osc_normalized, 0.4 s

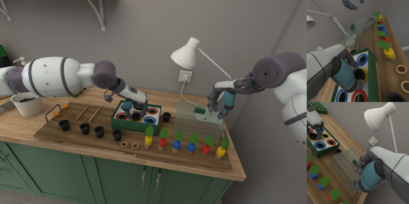R 672 -413 1144, -1 0 -100, 94 34 -1, 25, tips 21 35 153, 34 81 154, 9 81 154. L 715 -74 1028, 11 2 -99, -42 91 -3, 22, tips 21 -29 153, 23 -87 155, 9 -56 79. Base. Camera 172 -193 1488, 82 6 -56, 13 -99 8

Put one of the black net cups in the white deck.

[0.000, 0.000, 0.000, 0.000, 0.000, 0.000, 0.58, 0.000, 0.000, 0.000, 0.000, 0.000, 0.000, 0.000, 0.000, 0.000, -0.014, -0.006, -0.013, 0.000, 0.000, 0.000, 0.67, -0.002, 0.030, 0.006, -0.005, -0.035, 0.007, 0.000, 0.000, 0.000, 0.000, 0.000, 0.000]
